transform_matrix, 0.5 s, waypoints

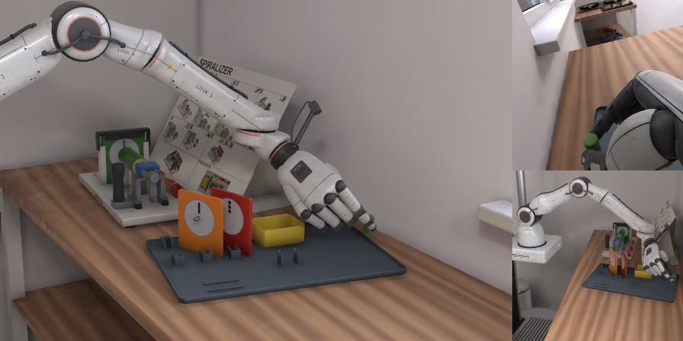R 882 -217 884, 69 -21 -70, -28 -96 1, 5, tips 22 48 176, 23 85 177, 10 64 89, -15 61 79, -31 59 72. Base. Camera 9 -1522 1450, 42 86 -29, 90 -43 2
matrix: 0.669 -0.279 0.689 0.882 -0.190 -0.960 -0.205 -0.217 0.719 0.007 -0.695 0.884; gripper: 0.005; thumb: 0.022 0.048 0.176; index: 0.023 0.085 0.177; middle: 0.010 0.064 0.089; ring: -0.015 0.061 0.079; little: -0.031 0.059 0.072
base: 0.000 0.000 0.000

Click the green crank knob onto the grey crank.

matrix: 0.705 -0.360 0.611 0.849 -0.346 -0.927 -0.147 -0.193 0.619 -0.108 -0.778 0.981; gripper: 0.000; thumb: 0.023 0.063 0.172; index: 0.025 0.072 0.173; little: -0.030 0.059 0.073
